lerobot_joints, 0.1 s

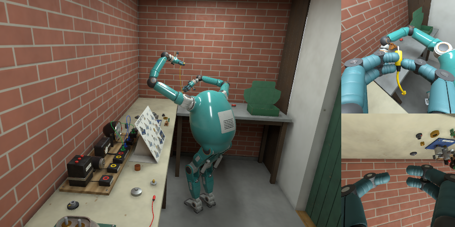R joints 99 84 -56 107 124 -51 -113, 533 -120 241, 28 75 -59, -92 38 5, 26, tips 0 -22 129, 12 21 130, -12 21 130. L joints 132 77 -47 95 -32 64 -119, 363 39 552, 1 -94 -34, -98 6 -21, 4, tips 0 13 130, 12 -6 129, -12 -10 131. Torso joints 417. Base. Camera -1313 1447 752, 76 -58 -31, -60 -80 4
{"right_j1.pos": 98.8, "right_j2.pos": 83.9, "right_j3.pos": -56.4, "right_j4.pos": 107.4, "right_j5.pos": 124.4, "right_j6.pos": -50.9, "right_j7.pos": -112.6, "right_grip.pos": 21, "right_thumb_x.pos": 0.0, "right_thumb_y.pos": -22.2, "right_thumb_z.pos": 129.1, "right_index_x.pos": 11.5, "right_index_y.pos": 21.1, "right_index_z.pos": 130.4, "right_middle_x.pos": -11.5, "right_middle_y.pos": 21.4, "right_middle_z.pos": 130.5, "left_j1.pos": 131.6, "left_j2.pos": 76.7, "left_j3.pos": -47.1, "left_j4.pos": 95.5, "left_j5.pos": -31.6, "left_j6.pos": 64.5, "left_j7.pos": -118.8, "left_grip.pos": 3, "left_thumb_x.pos": 0.0, "left_thumb_y.pos": 13.0, "left_thumb_z.pos": 129.9, "left_index_x.pos": 11.5, "left_index_y.pos": -6.2, "left_index_z.pos": 129.4, "left_middle_x.pos": -11.5, "left_middle_y.pos": -10.3, "left_middle_z.pos": 130.9, "t1.pos": 417.1, "forward.pos": 0.0, "left.pos": 0.0, "turn_left.pos": 0.0}

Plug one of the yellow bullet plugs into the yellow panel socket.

{"right_j1.pos": 98.9, "right_j2.pos": 83.8, "right_j3.pos": -56.5, "right_j4.pos": 107.4, "right_j5.pos": 124.3, "right_j6.pos": -50.9, "right_j7.pos": -112.4, "right_grip.pos": 21, "right_thumb_x.pos": 0.0, "right_thumb_y.pos": -22.2, "right_thumb_z.pos": 129.1, "right_index_x.pos": 11.5, "right_index_y.pos": 21.1, "right_index_z.pos": 130.4, "right_middle_x.pos": -11.5, "right_middle_y.pos": 21.4, "right_middle_z.pos": 130.5, "left_j1.pos": 131.5, "left_j2.pos": 76.8, "left_j3.pos": -46.9, "left_j4.pos": 95.6, "left_j5.pos": -31.6, "left_j6.pos": 64.4, "left_j7.pos": -118.9, "left_grip.pos": 1, "left_thumb_x.pos": 0.0, "left_thumb_y.pos": 10.5, "left_thumb_z.pos": 128.6, "left_index_x.pos": 11.5, "left_index_y.pos": -6.1, "left_index_z.pos": 129.5, "left_middle_x.pos": -11.5, "left_middle_y.pos": -7.5, "left_middle_z.pos": 129.6, "t1.pos": 417.1, "forward.pos": -7.8, "left.pos": 8.2, "turn_left.pos": 0.2}
